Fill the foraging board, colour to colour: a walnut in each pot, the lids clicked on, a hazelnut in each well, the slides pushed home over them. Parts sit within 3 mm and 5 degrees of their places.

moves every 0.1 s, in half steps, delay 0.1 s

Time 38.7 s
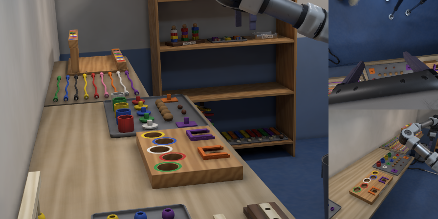C514 R571546717501600501525500403110e549508631

hold
B501498499
B503491496
B507483493
B510474489
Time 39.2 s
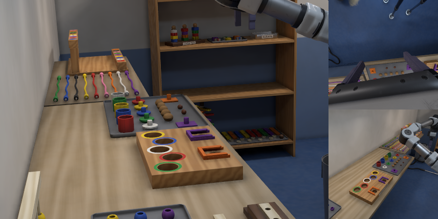C514 R570545720500600501524501403110e547508635

B512468486
B513464484
B514462484
B515462484
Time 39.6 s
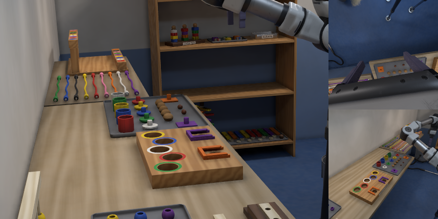C514 R564546739501600501519500402110e538508655

B514465485
B512470487
B509476490
B506484493
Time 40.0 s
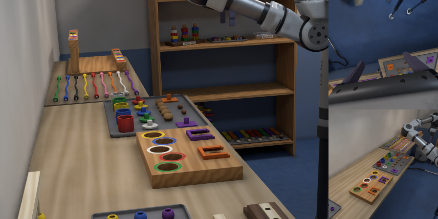C514 R559546756501600500516500401110e530508672

B502492496
hold
hold
hold
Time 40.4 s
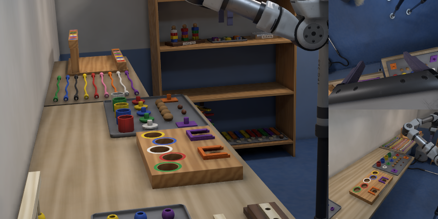C514 R559545758501600500515500401110e529508675

hold
hold
hold
R481510491500486500460
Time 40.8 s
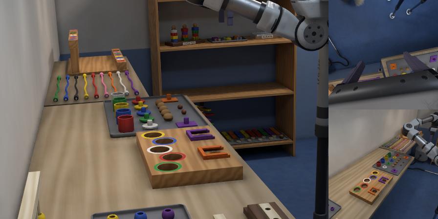C514 R559546758501600500515500401110e529508675

R458522481500470500460
R436534470500462500460
R423540464500464500500
R417544461500464500460
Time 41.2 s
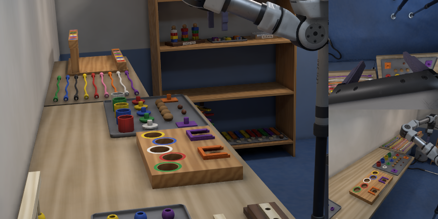C514 R547552753501600501538500408094e528511666

R415544460500464500473
R415544460500464500500
R414542461499464501500
R417542461499464501500
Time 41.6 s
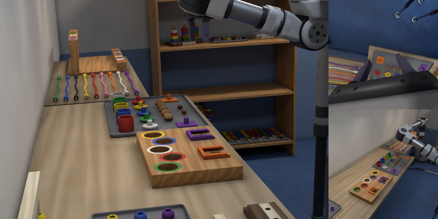C514 R529561744501600500561500421067e527516654

R417544461499464501500
R415544460501462501500
R417544461501464501500
R417544461500464500500
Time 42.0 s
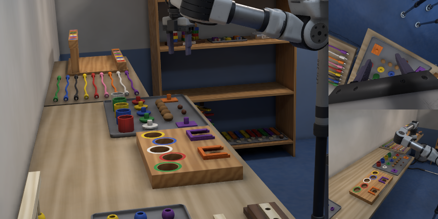C514 R511571736501600501580500440067e527520647

R416542463499464501500
R417542461499464501500
R417544461499464501500
R415544460501464501500
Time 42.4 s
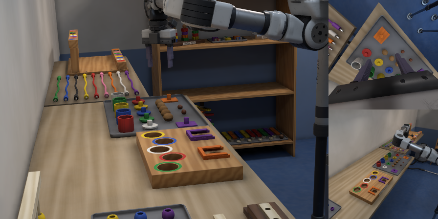C514 R493580728501600500593499464067e527525644

R417544461501464501500
R417542461499464501500
R417542464499464501500
R420542464499464501500
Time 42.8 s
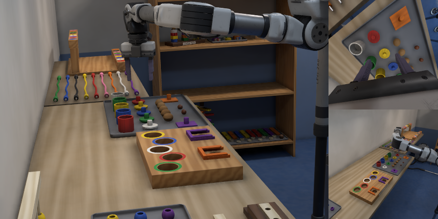C514 R475589720501600500599499490067e525530644

R423540464501464501500
R437532471501468501500
R455522479499474501500
R477510490499486501500
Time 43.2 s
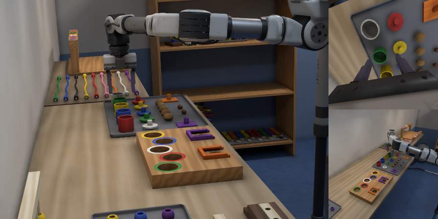C514 R462596713501600500599499513067e524534648

hold
R500500500
R500500500
R501504501
R502520504
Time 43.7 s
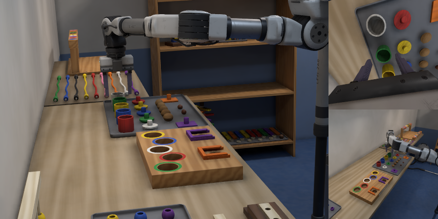C514 R461597713500600500599500515067e524535648

R503536505
R502538504
R501526501
R500514500
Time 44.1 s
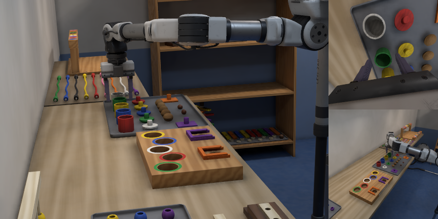C514 R461604714500600500599500515067e523538648

hold
hold
hold
R500498500500498500471
hold
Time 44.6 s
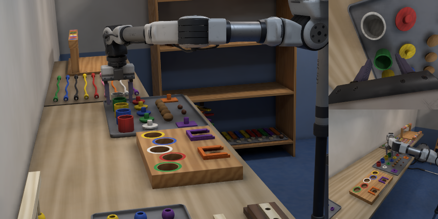C514 R461605714500600500599500516067e523538648

hold
hold
hold
hold
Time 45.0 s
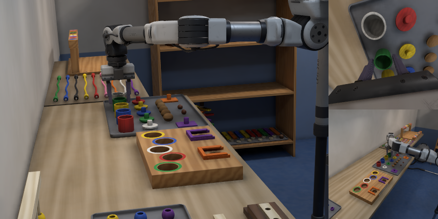C514 R461604714500600500599500516048e523538648

hold
hold
R501486499
R501462496
R506440478
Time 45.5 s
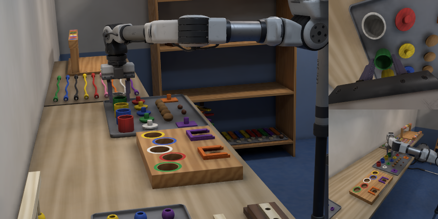C514 R461601713500600500599500516047e524537648

R514430451
R519442424
R524468404
R526490395
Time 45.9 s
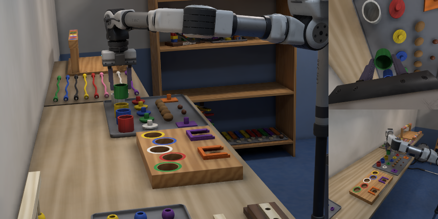C514 R465590699500600500599500516047e529530634

R527498393
R529500392
R529502392
R529502392
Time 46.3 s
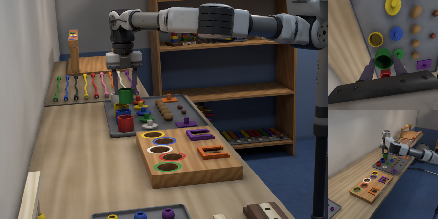C514 R471589676499600500599501516047e539529616

R529500392
R529500392
R527500393
R527500393
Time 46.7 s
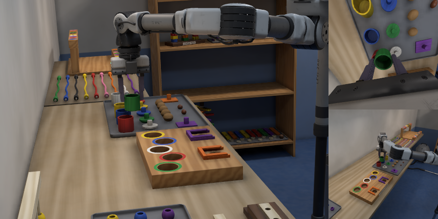C514 R477589653499600500599501516047e552529602

R529500392
R529502392
R527502391e557510460
R526502392
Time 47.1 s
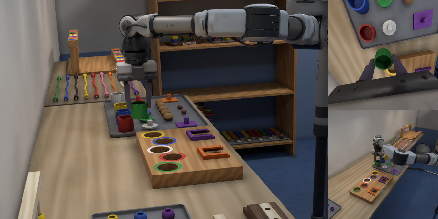C514 R483590630499600500599500516047e565530592

R527502393
R529500392
R529500392
R527502393
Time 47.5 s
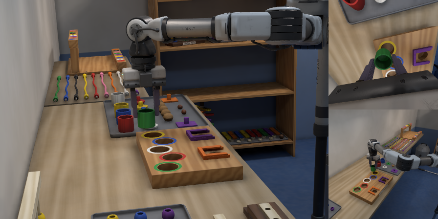C514 R489590607499600500599501516047e577531586

R527502393
R529502392
R529500392
R527500393
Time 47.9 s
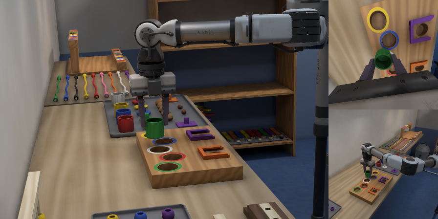C514 R495590584499600500599501516047e586532583

R527500393
R527502393
R528502396
R523500411499500499500
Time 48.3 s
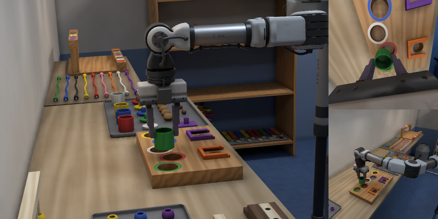C514 R500590562499600500599501516047e589533581

R518500431
R512500457
R506500481500500500500
hold
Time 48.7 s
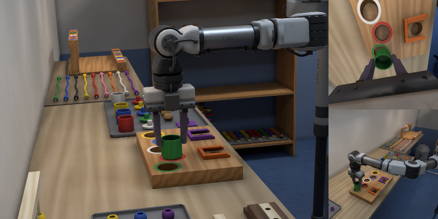C514 R503590551500600500599500516047e589534581

R499500501
hold
R494506500
R483514501
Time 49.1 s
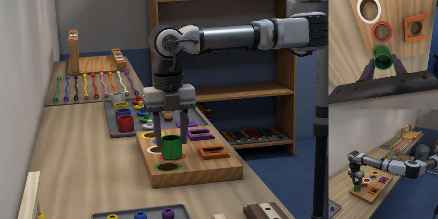C514 R503591552500600500599500516047e588534582

R482522503500502500500
R489522501
R497522500
R501522499
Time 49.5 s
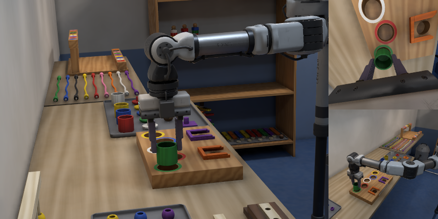C514 R500595552500600500599500515047e586536582

R503526500
R500528500
R500526500
R500520500
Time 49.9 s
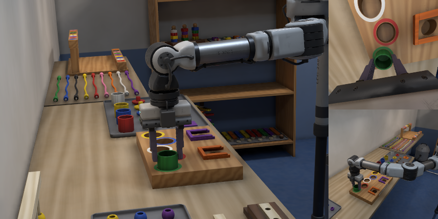C514 R500601552500600500599500515047e586539582

R500514500
hold
hold
R500502500500500500519
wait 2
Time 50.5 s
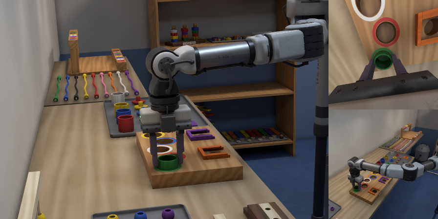C514 R500602552500600500599500515047e586540582

hold
hold
hold
R499486501
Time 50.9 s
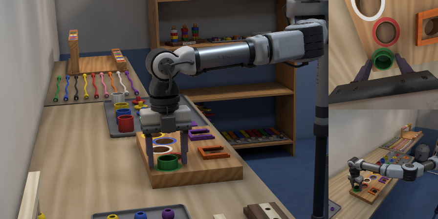C514 R501603552500600500599500515066e586540582

R499462501
R494446519
R486444549
R477460581
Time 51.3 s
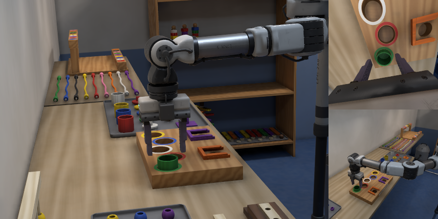C514 R499593556500600500599500515066e586535582

R471482597
R471498602
R470502604
R470502604
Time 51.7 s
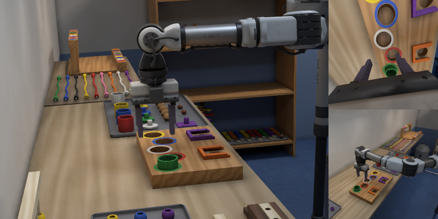C514 R493591578500600500599500515066e584532583

R468502605
R468504605
R468504605
R470502604
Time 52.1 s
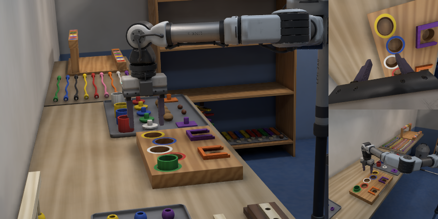C514 R486592600500600500599500515066e576532586

R470502604
R470502604e448506526
R470504604
R468504605
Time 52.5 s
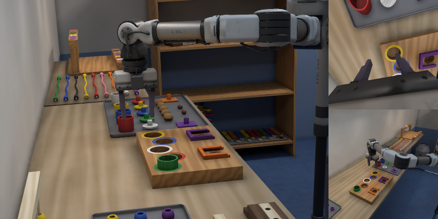C514 R480592622500600500599500515066e565532592

R468502605
R469502601
R471506597
R474514584
